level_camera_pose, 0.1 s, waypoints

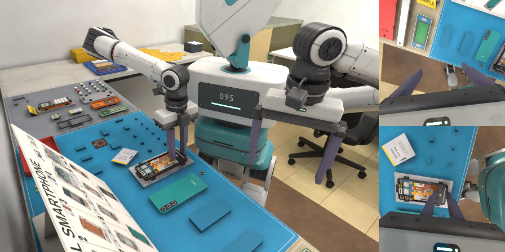R -36 481 626, 0 100 0, 79 0 61, 33. L 208 343 395, 0 100 0, -90 0 43, 128. Base. Camera 514, 0 52 86, 100 0 0
R491620406500600500579500561033 L552586349500600500410500543128 B500500500

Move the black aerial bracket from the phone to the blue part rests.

R491621406500600499579500561020
